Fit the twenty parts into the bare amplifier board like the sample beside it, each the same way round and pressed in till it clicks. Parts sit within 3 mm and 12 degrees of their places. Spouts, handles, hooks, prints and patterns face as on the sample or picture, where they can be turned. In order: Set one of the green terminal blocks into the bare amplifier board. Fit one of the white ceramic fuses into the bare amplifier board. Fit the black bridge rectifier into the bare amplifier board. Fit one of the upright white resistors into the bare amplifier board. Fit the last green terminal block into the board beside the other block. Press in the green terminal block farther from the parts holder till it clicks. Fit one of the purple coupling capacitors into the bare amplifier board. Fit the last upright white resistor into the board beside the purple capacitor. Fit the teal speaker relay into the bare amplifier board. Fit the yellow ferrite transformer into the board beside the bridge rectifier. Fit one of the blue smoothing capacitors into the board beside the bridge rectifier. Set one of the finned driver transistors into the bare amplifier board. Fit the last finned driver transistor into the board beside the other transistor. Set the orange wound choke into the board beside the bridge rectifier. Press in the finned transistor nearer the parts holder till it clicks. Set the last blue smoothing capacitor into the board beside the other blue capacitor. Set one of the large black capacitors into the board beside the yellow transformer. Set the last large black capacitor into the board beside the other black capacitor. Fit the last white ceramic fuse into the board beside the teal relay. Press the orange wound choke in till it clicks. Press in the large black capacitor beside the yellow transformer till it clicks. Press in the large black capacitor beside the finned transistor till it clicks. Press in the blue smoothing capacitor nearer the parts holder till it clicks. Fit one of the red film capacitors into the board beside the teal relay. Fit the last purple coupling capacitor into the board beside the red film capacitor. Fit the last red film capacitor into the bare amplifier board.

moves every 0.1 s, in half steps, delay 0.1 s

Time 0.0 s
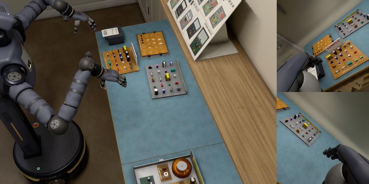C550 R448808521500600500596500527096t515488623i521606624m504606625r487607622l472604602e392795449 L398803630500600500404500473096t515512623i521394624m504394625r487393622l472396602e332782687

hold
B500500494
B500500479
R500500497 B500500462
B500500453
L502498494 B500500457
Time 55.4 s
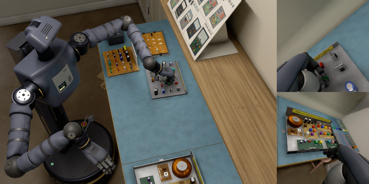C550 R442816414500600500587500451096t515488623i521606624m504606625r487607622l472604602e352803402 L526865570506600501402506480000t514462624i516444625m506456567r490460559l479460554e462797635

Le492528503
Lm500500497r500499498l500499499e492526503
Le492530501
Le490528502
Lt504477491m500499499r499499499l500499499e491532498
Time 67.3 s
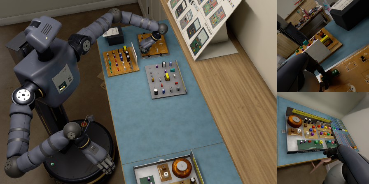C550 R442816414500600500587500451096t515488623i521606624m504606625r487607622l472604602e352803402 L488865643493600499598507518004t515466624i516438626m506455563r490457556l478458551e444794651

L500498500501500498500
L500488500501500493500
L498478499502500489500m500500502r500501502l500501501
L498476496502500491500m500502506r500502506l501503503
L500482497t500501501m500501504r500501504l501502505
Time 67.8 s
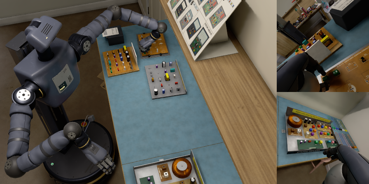C550 R442816414500600500587500451096t515488623i521606624m504606625r487607622l472604602e352803402 L489863643498600500598502518006t515467624i516438625m506455563r490457557l478459551e443787651

L500492500m500501507r500503504
Lr500502504l500500502
Lm500500505l500500502
Lr500499503
Lt500495500i500504500m500500503r500499502l500500503
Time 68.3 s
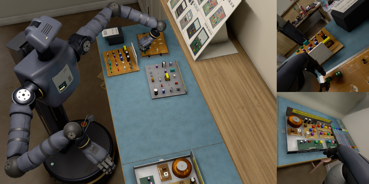C550 R442816414500600500587500451096t515488623i521606624m504606625r487607622l472604602e352803402 L489860643499600500598500518006t515468625i516438625m507457572r490460564l479461556e443783652

hold
Lt499495500i500505500
Lt500495500i501505500
Lt500495500i501505500
Lt500495500i501505500
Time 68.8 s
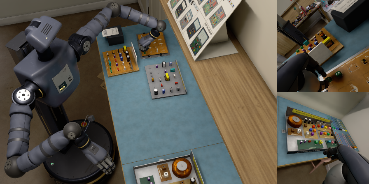C550 R442816414500600500587500451096t515488623i521606624m504606625r487607622l472604602e352803402 L489860643499600500598500518000t515463625i516443626m507457575r490459566l478461559e443784652

L500502500t500496500i500505500
L500508500t501491497i501508497m500500499
L500514500t502480492i503519492m500500497r500500497l501500498
L500520500t502476489i504522489
L500524500t501486495i502514495m500500497r500500497l501499497
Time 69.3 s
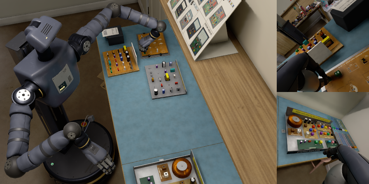C550 R442816414500600500587500451096t515488623i521606624m504606625r487607622l472604602e352803402 L489862643499600500598500518000t515458624i517448625m507457573r490459565l478461559e443785652

L500532500t503477490i503523489m500500497r500500497
L502540501t504467483i505531482m500500497r500500497l501500498
L502542501m500500497r500500497l500500498
L503536500497500500500m500500497r500500497l500500498
L503522500m500500497l500500498
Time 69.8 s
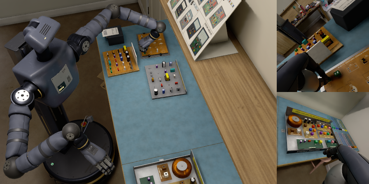C550 R441816414500600500587500451096t515488623i521606624m504606625r487607622l472604602e352803402 L488862643500600501598500518000t514457624i517450625m507457569r490460561l479460555e443787652

L503502500m500500497r500499497l500499498
L503486500m500500497l500499498
L500474500
L498470499t508470484m500499498r499499499l500499499
L498476499t508469483l500499499
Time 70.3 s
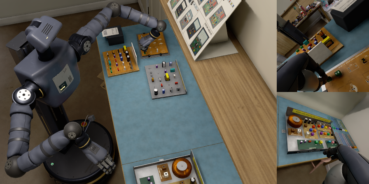C550 R442816414500600500587500451096t515488623i521606624m504606625r487607622l472604602e352803402 L489860643500600500598500518000t511455623i517449625m507456564r490459557l479459552e443782651

L500488500m500499499r499499499
Lr500499499
hold
Lt507473485i506528484m500499499r500499499l500500499
L498498499t506481491i504520490m500499497r500499498l500499498
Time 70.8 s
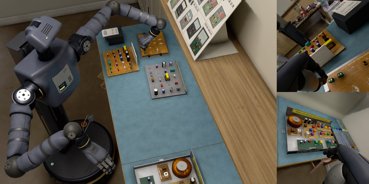C550 R442816414500600500587500451096t515488623i521606624m504606625r487607622l472604602e352803402 L489857643500600500598500518000t511455623i517449625m507455563r490457556l478458551e443780651

L500488500t505490495i503511495r500499498
L500474500t503498498i501502499r500499498
L500454500t502499499i501501500m500501502r500500501l500501501
L499440504i499501500m500501504r500501503l501502503e494454495
L497446516t501498499m500501506r500502505l501502504
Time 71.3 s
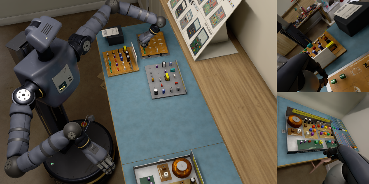C550 R442816414500600500587500451096t515488623i521606624m504606625r487607622l472604602e352803402 L489851643500600500598500518000t513458623i518447626m507455560r490456554l478457549e442776651

L493462529l501501504
L495492536i500502499m500501503r500501503
L495522536m500501502
L496544523
L498554509m500500501r500500501
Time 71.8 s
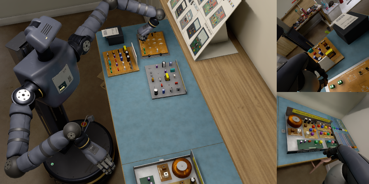C550 R442816414500600500587500451096t515488623i521606624m504606625r487607622l472604602e352803402 L487844650500600500598500518000t514459623i518447626m507456567r490459560l478459554e441770651

L499558502t501497499
L500554500
L500540500l501501501
L500526500
L500520500i500503499
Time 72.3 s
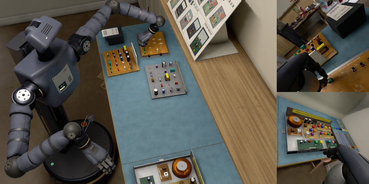C550 R442816414500600500587500451096t515488623i521606624m504606625r487607622l472604602e352803402 L487859651500600500598500518000t514458623i518447626m507456568r490459560l479460554e442779652

L500518500
L500520500
L500522500
L501530498t502485495i502514495m500500501
L503538500t504473488i504525487m500500499r500500499l500499499
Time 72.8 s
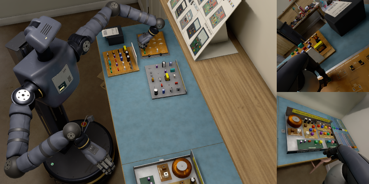C550 R442816414500600500587500451096t515488623i521606624m504606625r487607622l472604602e352803402 L487862651500600500598500518000t514459623i518448625m507456568r490459561l479460555e443782652

L503540503t505467484i505530482m500499498r500499498l500499498
L505536504m500500497r500500497
L504520501m500500497r500499497l500499498
L504502498m500500497l500499498
L504486498t508468484i506529483m500499498r499499498
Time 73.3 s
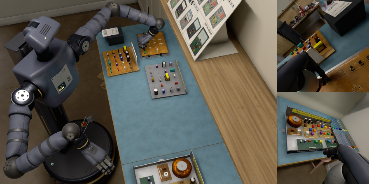C550 R441816414500600500587500451096t515488623i521606624m504606625r487607622l472604602e352803402 L487862652500600501598500518000t511457623i517450625m507456565r490458558l479459553e443783652

L501472498
L500466497t509471485m500499499
L497476497t510478488i504518488r500499499
L500488500
hold
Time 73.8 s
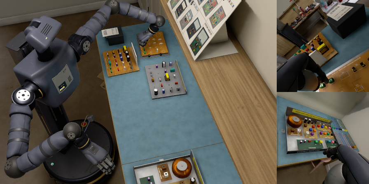C550 R442816414500600500587500451096t515488623i521606624m504606625r487607622l472604602e352803402 L487857651500600500598500518000t509446619i519462620m507454563r490457556l478458551e442778652

hold
hold
L498486499t509480489i503515490m500501500
L500470500t508490496i502506495m500502502r500501502l500501501
L501452498t506509504i499488502m500501503r500501503l501503503e495464496
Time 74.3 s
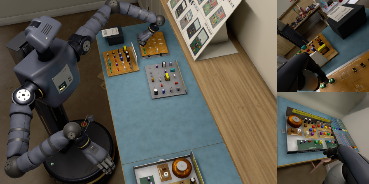C550 R442816414500600500587500451096t515488623i521606624m504606625r487607622l472604602e352803402 L487855651500600500598500518000t509446619i519462620m507454563r490457556l478458551e442777652

L502438491t503522507i498477504m500501506r500502508l501502507
L507446474t503523506i498475505m500501509r500501505
L514466457
L515484455500498503500t504510501i500490502m500502504r500500502l500500502
L514496459i500498501m500500503r500500502
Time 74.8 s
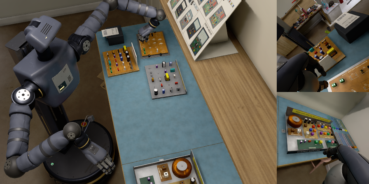C550 R442816414500600500587500451096t515488623i521606624m504606625r487607622l472604602e352802402 L489842646500600500598500518006t511468626i517438624m507456572r490459563l479461558e441771651

L513502461t502501499i499500500r500500502l500500501
L513502461
L513500461499498502500t501500500i499500501r500501501e514542496
L513500461t501500500i499500501e519502487
L514500459r500501501e524464479
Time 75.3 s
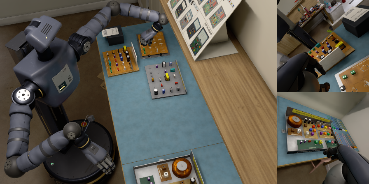C550 R442816414500600500587500451096t515488623i521606624m504606625r487607622l472604602e352803402 L493842635499600500598501519010t513471625i516436624m507456575r490459565l478461559e445782651

L515498455e528448471
L515500455500498500500e530456468
L515500455499498502500e530470468
L521500439499498502500e537468458
L532500411499498502500
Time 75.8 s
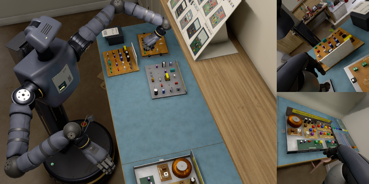C550 R442816414500600500587500451096t515488623i521606624m504606625r487607622l472604602e352803402 L497842622497600500598503521009t514470625i516436625m507456575r490460566l479461559e452771643

L535500393499496502500
L536500388499496502500
L538506390499496502500
L536518391
L530528407496498502500
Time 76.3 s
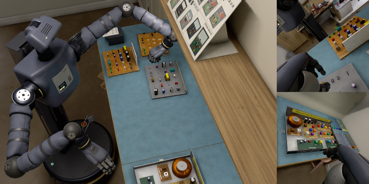C550 R442816414500600500587500451096t515488623i521606624m504606625r487607622l472604602e352802402 L506843594495600500597505523009t514470625i516436625m507456575r490460566l479461559e468765622

L525534429
L522536442499498502500e527510426
L517532453e522492413
L510518474500498497500e512488444
L502504491
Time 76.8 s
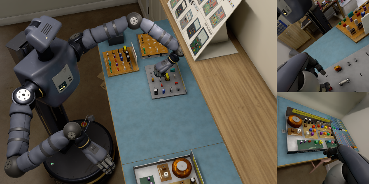C550 R442816414500600500587500451096t515488623i521606624m504606625r487607622l472604602e352803402 L512852574493600499597507525009t514470625i516436625m507456575r490460566l479461559e478768600

hold
hold
hold
hold
L499498504500494500500t501502500i499498500
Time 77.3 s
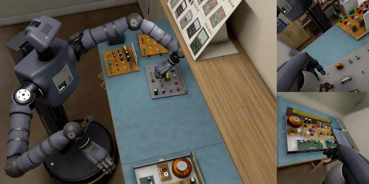C550 R442816414500600500587500451096t515488623i521606624m504606625r487607622l472604602e352803402 L513853573494600499597506525009t514470625i516436625m507456575r490460566l479461559e478767598

L498500511500484500500e495504527
L497500524500470500500e487508555
L497500534500458500500e477510578
L494500540500446500500e467514596
L493500544501440498500e458510596
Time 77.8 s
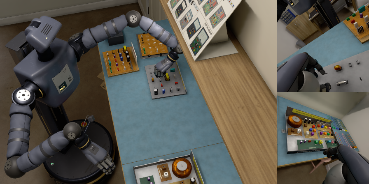C550 R442816414500600500587500451096t515488623i521606624m504606625r487607622l472604602e352803402 L512852577495600497589506545012t515472625i515434625m507456575r490460566l479461559e475768609

L493500547501438498500e451504590
L492498546501436498500e444510592
L492500546501436498500e434522594
L493500547501436498500e427532590
L493500544500438500500e422554586
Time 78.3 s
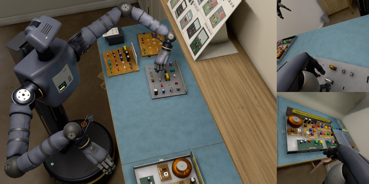C550 R442816414500600500587500451096t515488623i521606624m504606625r487607622l472604602e352803402 L511852590498600496547504588012t515472625i515434625m507456575r490460566l479461559e461772635

L493500542500442500500e415600582
L493502539502442501500e407646567
L494502540502438501500
L495504546503438500500
L496506541503444500500
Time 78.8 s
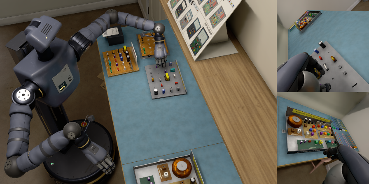C550 R442816414500600500587500451096t515488623i521606624m504606625r487607622l472604602e352803402 L509853602500600496491504600012t515472625i515434625m507456575r490460566l479461559e437802654

L496516531502458501500
L497528519502474501500
L499528510502486501500
L499522504
L500512500
